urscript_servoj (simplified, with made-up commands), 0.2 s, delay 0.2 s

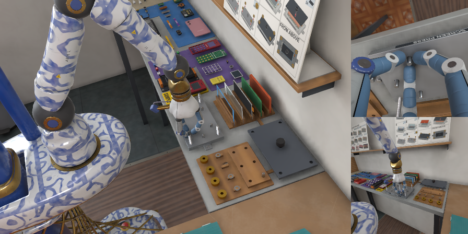R joints 12 24 3 127 -4 30 -45, 413 -61 879, -1 -1 -100, 78 62 -1, 13, tips 0 -15 147, 12 7 146, -12 7 146. Torso joints 541. Base. Camera 189 -841 1695, 18 72 -68, 91 -38 -17
servoj([0.2039, 0.4160, 0.0465, 2.2145, -0.0620, 0.5186, -0.7771])
rq_move(232)
set_thumb([0.000, -0.015, 0.147])
set_index([0.012, 0.007, 0.146])
set_middle([-0.012, 0.007, 0.146])
set_torso([0.541])
set_base([0.000, 0.000, 0.0000])

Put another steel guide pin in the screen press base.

servoj([0.2077, 0.3754, 0.0509, 2.2106, -0.0575, 0.5626, -0.7814])
rq_move(226)
set_thumb([0.000, -0.017, 0.147])
set_index([0.014, 0.008, 0.146])
set_middle([-0.014, 0.008, 0.146])
